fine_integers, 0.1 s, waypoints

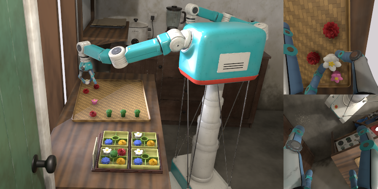R 354 21 280, 0 0 -100, 0 100 0, 126, tips 0 -73 123, 72 0 123, 0 72 123, -72 0 123. L 350 702 63, -8 -4 -100, -40 92 -1, 30, tips 0 21 123, 93 0 111, 0 -22 123, -91 0 113. Base. Camera -1352 978 792, 84 -32 -43, -33 -94 5
35421,2073,27968,3,-31388,3,12610,0,-7257,12321,7238,0,12328,0,7238,12328,-7238,0,12328,34975,70179,6305,6172,-29935,414,2993,0,2090,12307,9327,0,11124,0,-2243,12322,-9098,0,11307,0,0,0

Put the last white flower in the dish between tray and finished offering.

35350,2031,27948,3,-31404,2,12610,0,-7253,12323,7235,0,12329,0,7235,12329,-7235,0,12329,23704,70027,8234,6175,-29926,460,1493,0,1794,12214,9315,0,11157,0,-1788,12222,-9398,0,11040,-70,1,0
